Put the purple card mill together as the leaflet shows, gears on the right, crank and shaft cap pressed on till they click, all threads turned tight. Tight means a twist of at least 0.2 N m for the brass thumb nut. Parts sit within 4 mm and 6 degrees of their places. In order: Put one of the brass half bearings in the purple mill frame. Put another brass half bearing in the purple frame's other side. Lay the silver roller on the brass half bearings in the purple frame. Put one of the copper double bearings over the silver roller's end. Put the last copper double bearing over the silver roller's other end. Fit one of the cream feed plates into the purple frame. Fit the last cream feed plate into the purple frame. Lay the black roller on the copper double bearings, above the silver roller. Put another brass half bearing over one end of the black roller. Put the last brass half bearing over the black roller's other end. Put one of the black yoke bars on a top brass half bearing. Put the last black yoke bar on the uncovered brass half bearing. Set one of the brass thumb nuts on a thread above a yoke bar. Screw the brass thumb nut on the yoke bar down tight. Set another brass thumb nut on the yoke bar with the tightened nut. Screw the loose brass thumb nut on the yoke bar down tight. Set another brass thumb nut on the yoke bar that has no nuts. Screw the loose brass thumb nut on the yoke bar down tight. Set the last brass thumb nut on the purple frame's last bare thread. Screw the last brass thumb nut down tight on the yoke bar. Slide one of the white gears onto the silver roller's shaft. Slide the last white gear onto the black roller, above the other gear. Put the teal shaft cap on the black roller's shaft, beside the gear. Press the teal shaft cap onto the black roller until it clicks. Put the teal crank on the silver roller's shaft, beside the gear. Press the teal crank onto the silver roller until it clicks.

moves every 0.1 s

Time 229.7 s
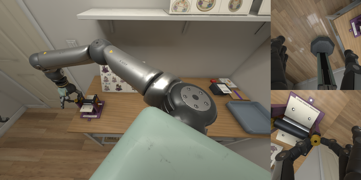C547 R393633345497600499411497454018t500481644i523582643m500517645r477578645e467546340 L361587273500600500560500580126t500576645i523426647m500426647r477426647e393502205 E446548

R501499500500555500500i500499500e497498496
R501498500500556501500e496500496
R502499500500555501500t500514495i500498501m500479491e496499496
R502499500500555501500t500513495i500497501m500481492e496497495
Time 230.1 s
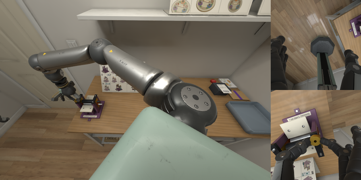C547 R393633345497600502406497535018t500480644i523581644m500516645r477578645e467545340 L361587273500600500560500580126t500576645i523426647m500426647r477426647e393502205 E446548

R502499500500555500500m500482493e495501494
R502499500499550500500t500512496m500483493
R502499500500530501500i500499500m500484493
Rt500511496
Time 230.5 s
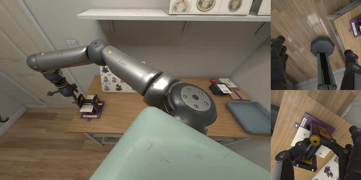C547 R393633345498600503449497586019t500480644i523578645m500516646r477578645e466546339 L361586273500600500560500580126t500576645i523426647m500426647r477426647e393502205 E446548

R502499500500501500500m500485494
hold
hold
Rt500508497m500489496e497498496
